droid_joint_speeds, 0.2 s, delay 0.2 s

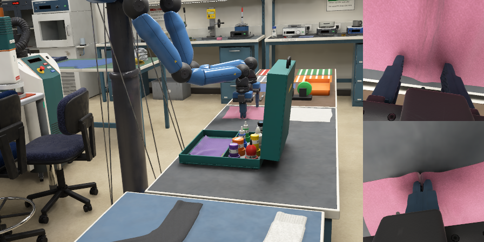R joints -39 25 66 0 -91 131, 473 103 13, 0 0 -100, -100 3 0, 2. L joints 12 8 91 0 -100 -104, 480 298 20, 0 0 -100, -100 4 0, 56. Torso joints 737. Base. Camera 870 -1914 586, -33 90 -28, 94 32 -6

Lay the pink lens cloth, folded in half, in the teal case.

[0.00, 0.01, -0.02, 0.00, 0.01, 0.00, 0.95, -0.01, 0.01, -0.07, 0.00, 0.05, 0.01, 0.40, 0.000, 0.000, 0.000, 0.00]
